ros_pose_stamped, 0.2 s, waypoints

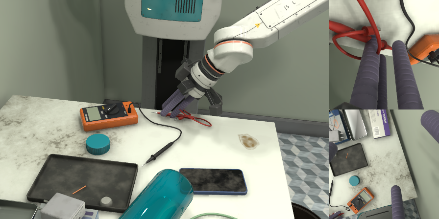R 664 -336 409, 58 -9 -81, 34 -87 35, 116. L 465 35 17, 0 -58 -82, 87 -40 29, 20. Camera 1273 95 579, -82 -7 -57, -12 99 5
right_pose: {position: {x: 0.6635, y: -0.3365, z: 0.4088}, orientation: {x: 0.926, y: 0.223, z: 0.282, w: 0.119}}
right_gripper: {position: 0.1160}
left_pose: {position: {x: 0.4649, y: 0.0346, z: 0.0167}, orientation: {x: 0.823, y: 0.480, z: -0.151, w: 0.263}}
left_gripper: {position: 0.0202}

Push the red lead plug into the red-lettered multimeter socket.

right_pose: {position: {x: 0.6641, y: -0.3363, z: 0.4085}, orientation: {x: 0.925, y: 0.223, z: 0.282, w: 0.119}}
left_pose: {position: {x: 0.4648, y: 0.0352, z: 0.0149}, orientation: {x: 0.824, y: 0.480, z: -0.151, w: 0.262}}
left_gripper: {position: 0.0146}
